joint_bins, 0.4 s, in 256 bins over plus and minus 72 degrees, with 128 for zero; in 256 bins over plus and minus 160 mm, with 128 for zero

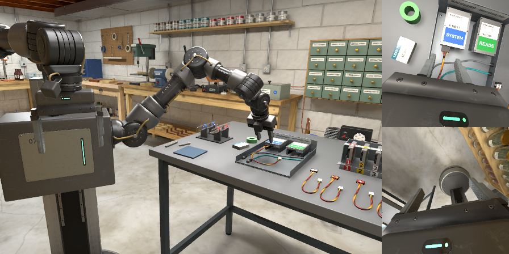R joints 158 -16 -135 73 -24 80 -157, 452 67 219, 0 0 -100, 0 -100 0, 110. L joints 3 137 -43 92 -63 18 -160, 186 809 74, -23 44 -87, 88 47 0, 46. Torso joints 489. Base. Camera 1065 109 406, -90 36 -26, 37 93 1

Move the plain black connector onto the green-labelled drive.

128 128 128 128 128 128 128 255 129 122 123 126 132 123 127 106 128 128 128 128
